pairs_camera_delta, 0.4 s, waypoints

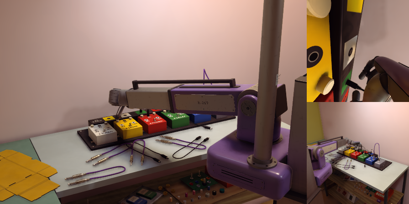R -61 26 2026, 80 30 52, -46 -23 86, 10, tips 16 26 104, 17 70 105, 7 33 77, -8 29 73, -18 31 62. Base. Camera 797, -2 -94 -34

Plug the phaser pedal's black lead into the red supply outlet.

position x=-4 y=-40 z=-36 rotation rx=-4.3 ry=+1.0 rz=-2.5 grip=-1 thumb thumb_x=+1 thumb_y=+1 thumb_z=+0 index index_x=+0 index_y=-2 index_z=+1 middle middle_x=-1 middle_y=+3 middle_z=+9 ring ring_x=+0 ring_y=+2 ring_z=+4 little little_x=+0 little_y=+1 little_z=+8 | base forward=+0 left=+0 turn_left=+0.0
